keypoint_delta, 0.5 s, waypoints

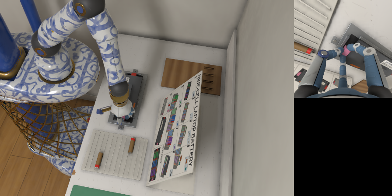R -87 1173 631, 0 100 2, 16 -2 99, 15, tips 0 -6 145, 19 10 146, -16 9 146. Base. Camera 1213, 2 85 53, 100 -2 0

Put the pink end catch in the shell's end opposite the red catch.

R500505501502499514497500485t500503498i493498497m507497497 B500500500
